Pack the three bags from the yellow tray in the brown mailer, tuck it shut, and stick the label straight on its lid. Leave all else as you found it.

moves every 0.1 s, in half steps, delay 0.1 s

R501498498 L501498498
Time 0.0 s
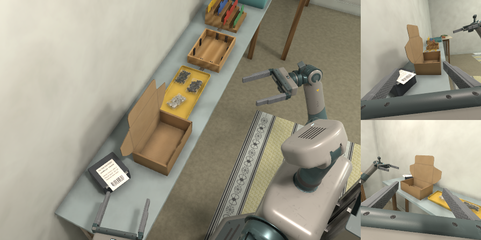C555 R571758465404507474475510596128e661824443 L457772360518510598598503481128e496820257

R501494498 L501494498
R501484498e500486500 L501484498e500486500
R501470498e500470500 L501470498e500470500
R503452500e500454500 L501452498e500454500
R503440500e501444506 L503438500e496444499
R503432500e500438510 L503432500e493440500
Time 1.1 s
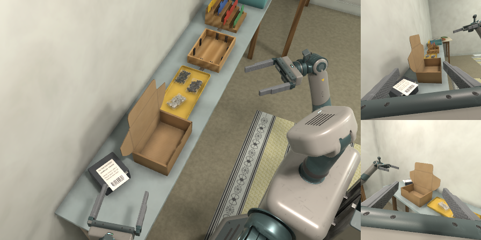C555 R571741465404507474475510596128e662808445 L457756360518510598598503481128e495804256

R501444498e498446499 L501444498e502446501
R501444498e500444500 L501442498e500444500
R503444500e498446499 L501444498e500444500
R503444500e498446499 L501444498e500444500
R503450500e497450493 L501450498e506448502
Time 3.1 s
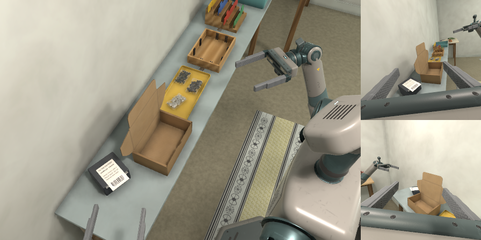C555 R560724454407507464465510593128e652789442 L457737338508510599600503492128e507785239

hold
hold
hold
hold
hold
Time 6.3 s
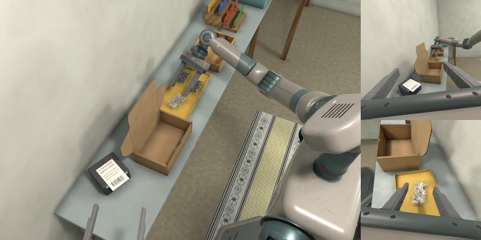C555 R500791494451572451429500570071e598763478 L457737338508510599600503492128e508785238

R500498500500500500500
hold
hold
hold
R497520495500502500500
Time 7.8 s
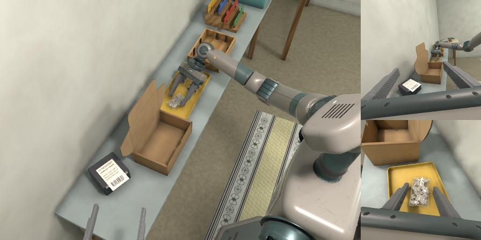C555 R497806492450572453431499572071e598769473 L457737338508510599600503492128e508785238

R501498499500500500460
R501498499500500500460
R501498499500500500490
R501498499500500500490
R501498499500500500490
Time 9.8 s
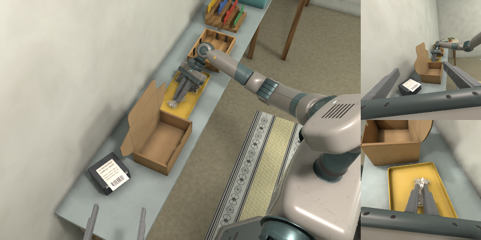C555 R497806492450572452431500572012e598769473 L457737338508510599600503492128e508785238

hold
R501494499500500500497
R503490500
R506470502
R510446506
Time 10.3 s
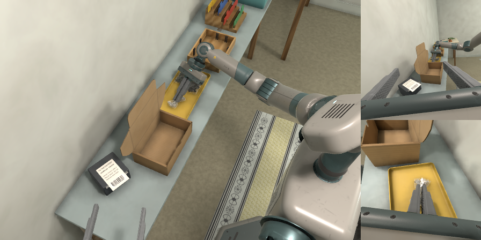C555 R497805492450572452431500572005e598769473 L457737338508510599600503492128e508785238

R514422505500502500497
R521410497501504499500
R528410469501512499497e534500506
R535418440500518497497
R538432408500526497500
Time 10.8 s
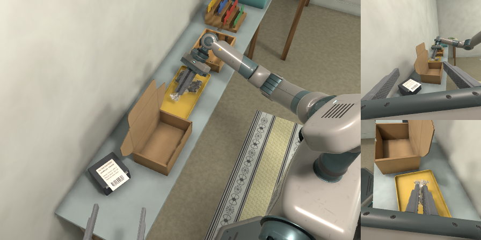C555 R500790490449573455434500575006e601766476 L457737338508510599600503492128e508785238

R539444393501530496497
R535454382501532496500e558538471
R528460378500534494500e539540468
R512468375500538494500e513540464
R497474374500542494500e483540461
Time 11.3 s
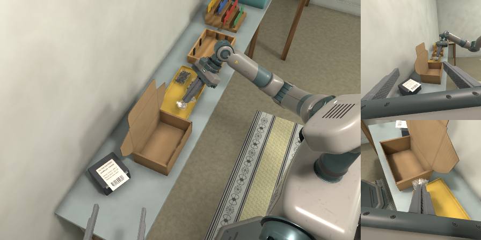C555 R507779469443576469452500588002e615773472 L457737338508510599600503492128e508785238

R476482377500544494500e451540459
R459488381500544494507e419542452
R442494390500546494500e400526459
R431500396501546493507e391502478
R426504400501546493500e386478496
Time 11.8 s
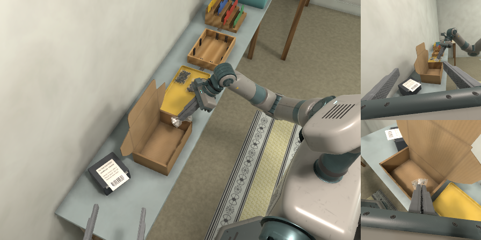C555 R500777444439578488482501598003e605781463 L457737338508510599600503492128e507785238

R423504400501546493500e377464500
R425506404500544494500e369456497
R429506408501542496500e368450490
R441506421501536496500e382452486
R455502439501528496500e404458485
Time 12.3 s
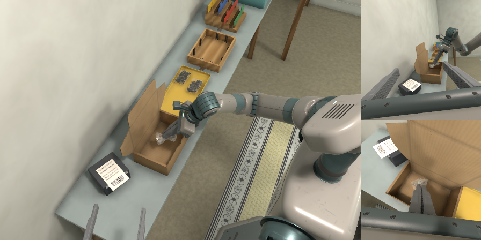C555 R484778425442581508514500599003e580775462 L457737337508510599600503492128e507785238

R475500465500518497500e440472489
Re471486493
hold
hold
hold
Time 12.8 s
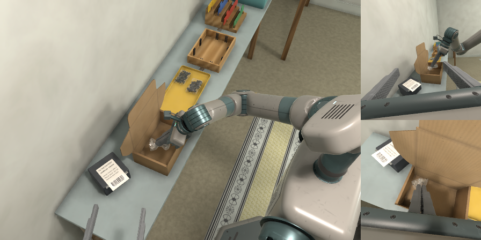C555 R480778419445582514524500597003e567769460 L457737337508510599600503492128e508785238

hold
hold
hold
hold
R503500503
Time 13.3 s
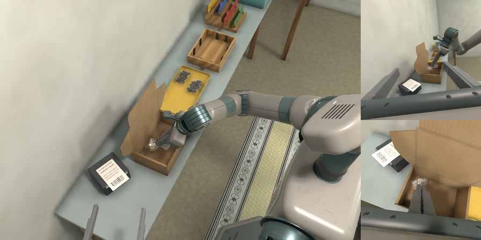C555 R479779418445582514524500597003e567769460 L457737337508510599600503492128e508785238

hold
hold
hold
hold
hold
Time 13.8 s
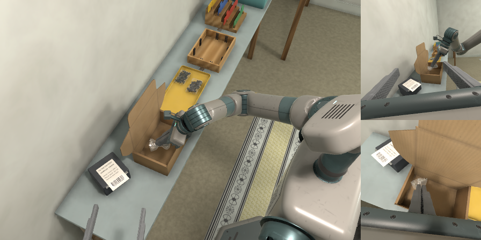C555 R479779419445582514524500597003e567769460 L457737337508510599600503492128e508785238

hold
hold
hold
hold
hold
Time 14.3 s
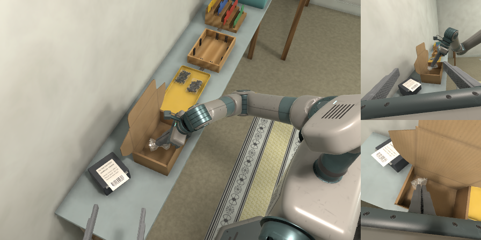C555 R480779419445582514524500597003e567769460 L457737337508510599600503492128e508785238

hold
hold
hold
hold
hold
hold
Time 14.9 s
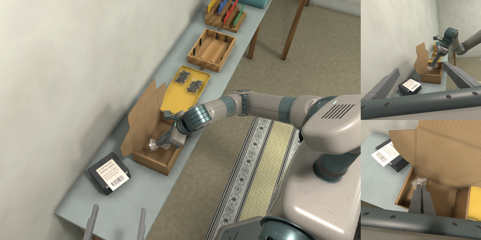C555 R480779419445582514524500597003e567769460 L457737337508510599600503492128e508785238

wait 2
R499522501e508488518
R493548502501502501500e516476533
R488580505e526482534
R486596507e534502519
R486602507
R488596505
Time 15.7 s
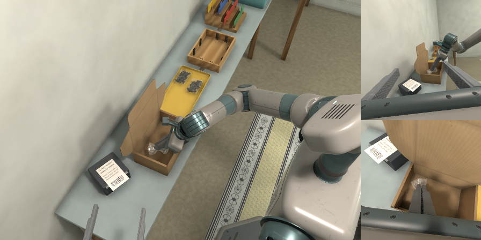C555 R477789419445582515525499597003e571767464 L457737337508510599600503492128e508785238

R489578504
R493562502
R496536502
R499518501499500501531
hold
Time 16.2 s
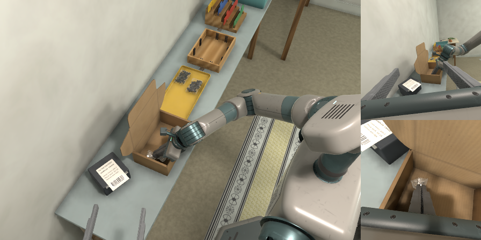C555 R475805420444582515525499597003e576772462 L457737337508510599600503492128e508785238

hold
hold
hold
hold
hold
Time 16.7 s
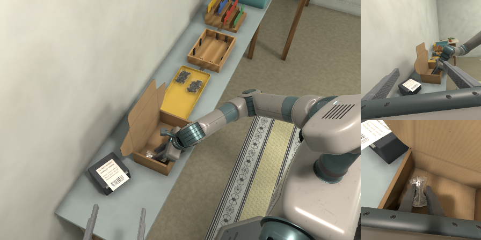C555 R475806420444582514525500597034e576773462 L457737337508510599600503492128e508785238

hold
hold
hold
R501496499
hold
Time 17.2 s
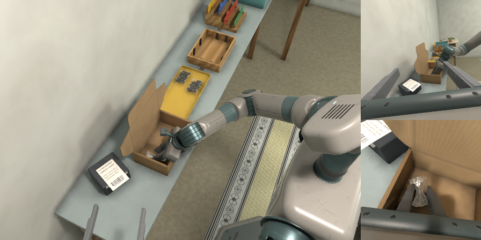C555 R475806420444582514525500597034e576773462 L457737337508510599600503492128e508785238

hold
hold
R506474500
R511446499
R518408497
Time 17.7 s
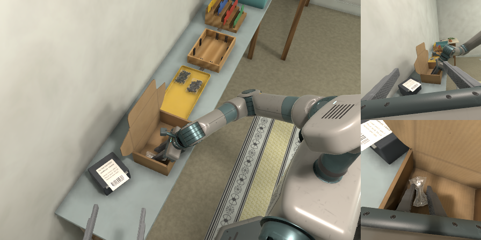C555 R475804420444582514525500597034e576773462 L457737337508510599600503492128e508785238

R524388500500498500500
R531384517501490499500
R537394543501480499503
R543424575500468500500
R547456601499460499500
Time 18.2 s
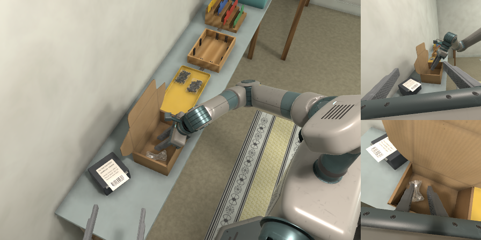C555 R480783423443582511518499598037e573764468 L457737337508510599600503492128e508785238

R550480616499456499500
R548488620500452500505
R548490620499452501500
R548490620499452501503
R550494622499452501500
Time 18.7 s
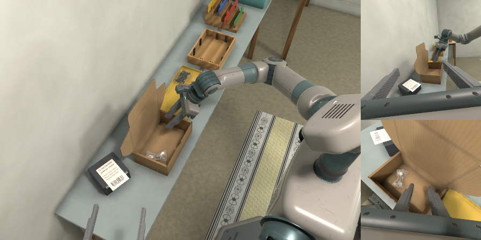C555 R490780446444582492486499599045e598750485 L457737337508510599600503492128e508785238

R550496622499452501503
R550502622499452501500
R550506619500452503503
R550512619500450503500
R553516619501450501503
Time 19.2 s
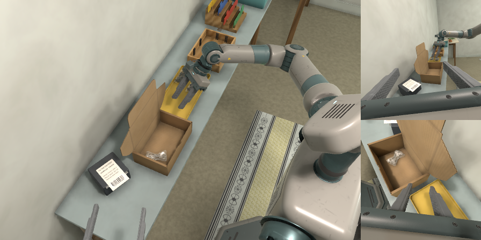C555 R499780471449582473454500589051e617739492 L457737338508510599600503492128e508785238

R551520620501450501500
R553524619501452501503
R551526620501452501500
R554528620503452500503
R553528619503452500500
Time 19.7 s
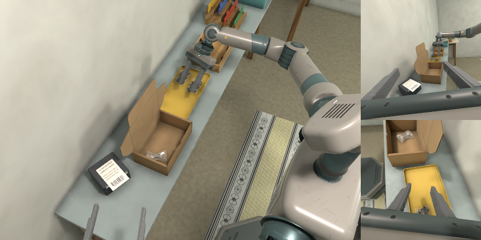C555 R510785496461582458426500568060e616737492 L457737338508510599600503492128e507785238

R551528612503454500504
R544524595501460499500
R536518572501468499500
R522508541
R512504519
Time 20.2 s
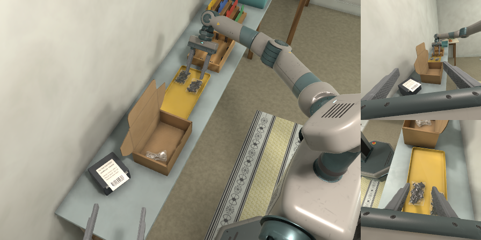C555 R519790517474581448410500544064e598734492 L457737338508510599600503492128e508785238

hold
hold
hold
hold
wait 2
R501496496
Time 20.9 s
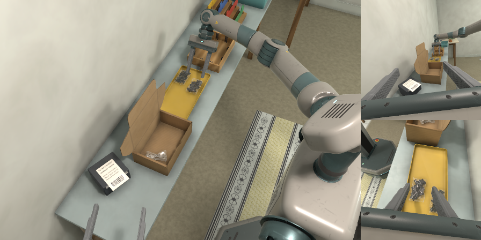C555 R520791519476582448409500542064e595732492 L457737338508510599600503492128e508785238

hold
hold
hold
R499522492
R498546485500502500500
R496566480
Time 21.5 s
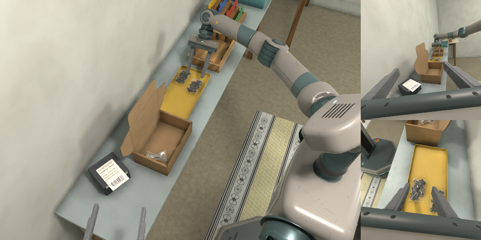C555 R519791518476582448409500542064e595732492 L457737338508510599600503492128e508785238

R496568480501504499500
R495558482
R495548485
R498530490501500501500
R500516494
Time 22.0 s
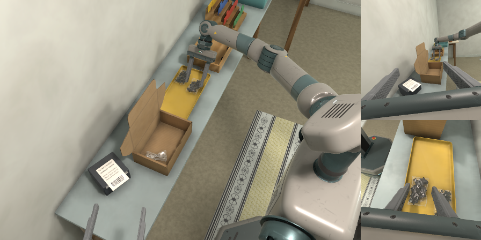C555 R518804515475582449410500544064e595739490 L457737338508510599600503492128e508785238

hold
hold
hold
R501496499500500500460
R501498499500500500460
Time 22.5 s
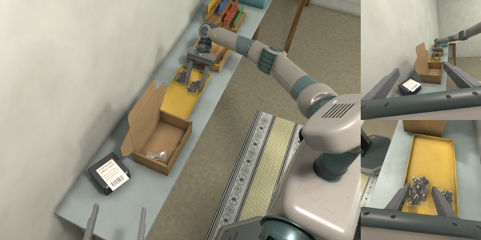C555 R518806515475583449410500544064e595740489 L457737338508510599600503492128e508785238

R501498499500500500462
hold
R503498497500500500497
hold
hold
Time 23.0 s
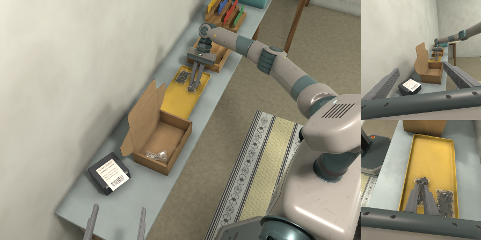C555 R518806515475582449410500544014e595740489 L457737338508510599600503492128e508785238

hold
hold
hold
R500496497500510500500
R497494497501520501500
R494492498500534503500
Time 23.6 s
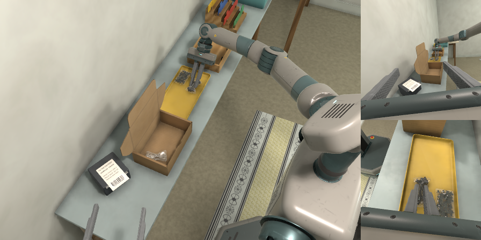C555 R518806515475582449411500545014e596740489 L457737338508510599600503492128e508785238

R494490498502542504504
R493488499502548504500
R493488499502550504500
R493488499500552506500
R493488499500552506504
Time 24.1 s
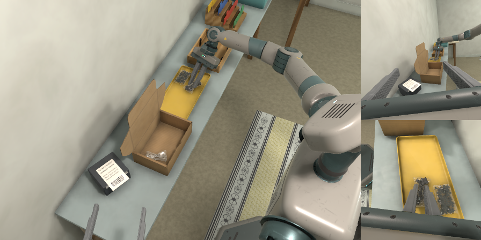C555 R516805515460583460427498568018e611742491 L457737338508510599600503492128e508785238

R493488499500552506500
R493488499502550504500
R494488500502550504500
R496488502502552504504
R496488502500552506500
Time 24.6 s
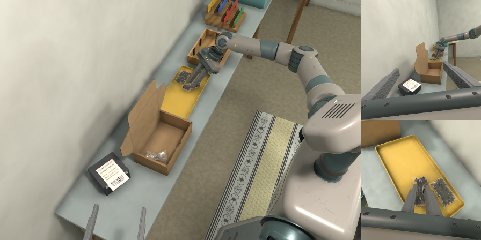C555 R515803515446582478456495590022e626740491 L457737338508510599600503492128e508785238

R496488502500552506500
R496488502502550504500
R497488500502550504504
R497488503502552504500
R499488501502552504500
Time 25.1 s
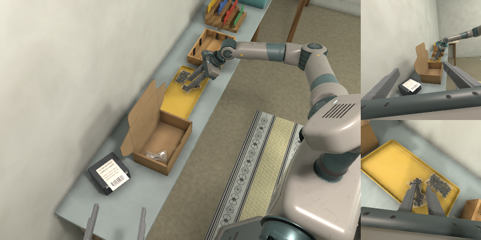C555 R514801516440580503494493600030e635737490 L457737338508510599600503492128e507785238

R499488501502552504500
R500488503502552504504
R500490503502552504500
R503488503502552504500
R501488501502552504500
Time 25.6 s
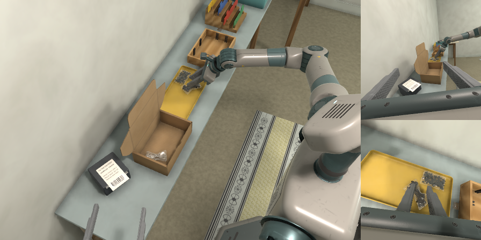C555 R513799516443578525531492595034e637739489 L457737338508510599600503492128e507785238

R503488503502552504504
R504488501502552504500
R504488501503552505500
R504488501504552504500
R506490500503552503504
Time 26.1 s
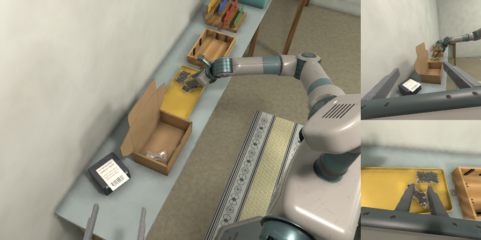C555 R514797517453576545563493578038e631747487 L457737338508510599600503492128e507785238

R506490500503552503500
R507488498502552504500
R505488497502552504500
R508488497503552503504
R507490495503552503500e424520489
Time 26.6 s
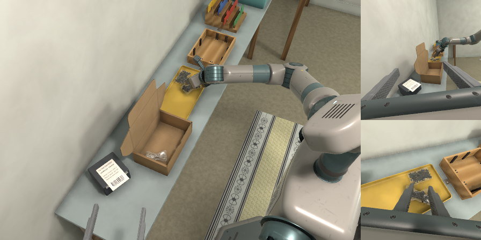C555 R515795517471574560587494550046e620756484 L457737338508510599600503492128e507785238

R507490495503552503500e425496500
R508488497503552503500e428478509
R510488495503552503504e427470510
R510488495502552504500e427468510
R508488494502552504500e428466509
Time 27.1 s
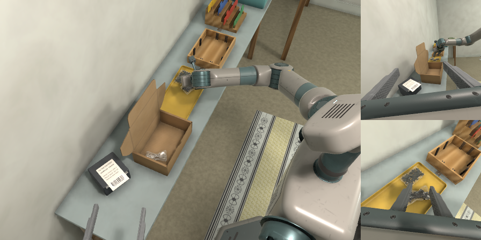C555 R516794516493573568599496515050e606756483 L457737338508510599600503492128e508785238

R508488494502552504500e428466506
R509488492503550503504e429464504
R508488491501550501500e431462503
R508488491500548503503e434438511
R507488493500542503500e444430515
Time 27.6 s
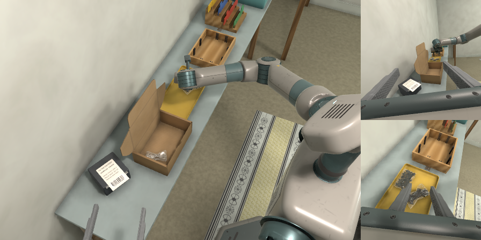C555 R518792515516572568598498479057e592749485 L457737338508510599600503492128e508785238

R508490494500534503500e456434514
Re471458509
R505496497500510500500
R503498500
hold
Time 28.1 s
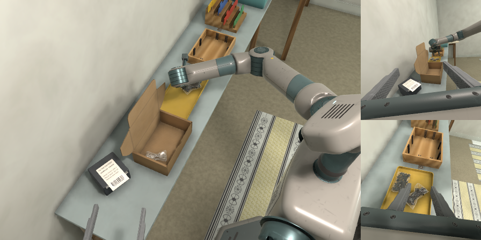C555 R518791514527572564592500461057e584738487 L457737337508510599600503492128e508785238

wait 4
R503500500
hold
hold
hold
R501498501501492501500e507486507
R500498503501480501500e518470516
R500496506501468501500e531452525
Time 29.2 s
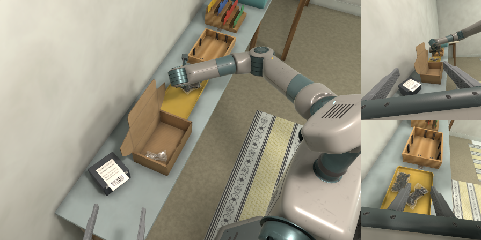C555 R518791514527572564592500461057e584738487 L457737338508510599600503492128e507785238

R499496507499458501503e543440530
R500498506499454501500e546434530
R500498506497452500500
R500500506499450499500e558458522
R499500504500450500504
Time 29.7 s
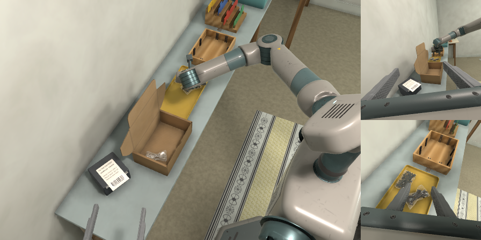C555 R518791515508572569599500489060e593726493 L457737338508510599600503492128e508785238

R499498504500450500500
R499498501499450501500
R499498501499450501500
R499498501499450501503
R497498500500450500500
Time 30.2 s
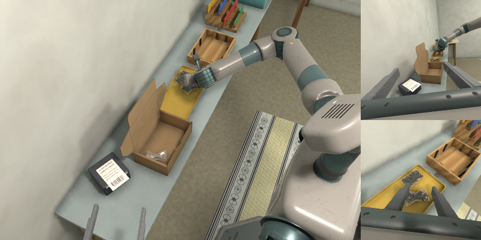C555 R517791516483572568597500524064e607722496 L457737338508510599600503492128e507785238

R497498500500450500500
R499498499500448500500
R499498499499448501504e569474500
R500496497499448501500
R500496497499450501500
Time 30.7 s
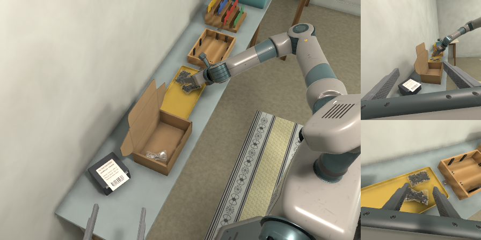C555 R517791517461572557582499557071e622718497 L457737338508510599600503492128e507785238

R501496496501450501500
R501498496501450501503
R501498496500450500500
R501496496499450501500
R504496496499450501500
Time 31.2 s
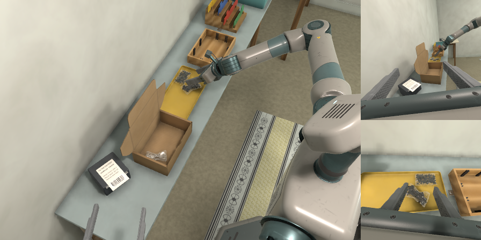C555 R516791516443572540557499582074e634714496 L457737338508510599600503492128e507785238

R504498493499450501504
R504496493500450500500
R504496496500450500500e507472501
R504494496501454501500
R504494496501458501500
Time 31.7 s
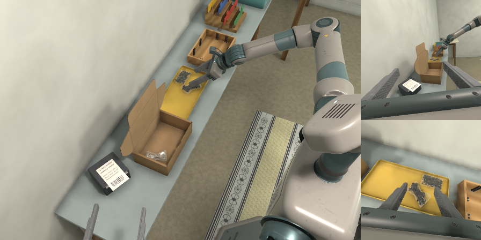C555 R517791515433573517525500597078e640710495 L457737338508510599600503492128e507785238

R504496496501464501504
R504496496500468500500
R502496494499474501500
hold
hold
